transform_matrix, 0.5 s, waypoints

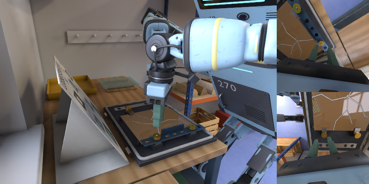R 409 -160 109, -1 0 -100, 97 23 -1, 30. L 555 74 116, 1 0 -100, 71 70 1, 30. Base. Camera 806 459 372, -40 -85 -35, -90 43 1
right matrix: -0.235 0.972 -0.011 0.409 0.972 0.235 0.002 -0.160 0.005 -0.010 -1.000 0.109; gripper: 0.030
left matrix: -0.703 0.711 0.008 0.555 0.711 0.703 0.002 0.074 -0.004 0.007 -1.000 0.116; gripper: 0.030
base: 0.000 0.000 0.000

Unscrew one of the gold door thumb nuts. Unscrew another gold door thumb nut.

right matrix: -0.123 0.992 -0.011 0.409 0.992 0.123 0.004 -0.160 0.005 -0.010 -1.000 0.103
left matrix: -0.701 0.713 0.008 0.555 0.713 0.701 0.002 0.074 -0.005 0.007 -1.000 0.115
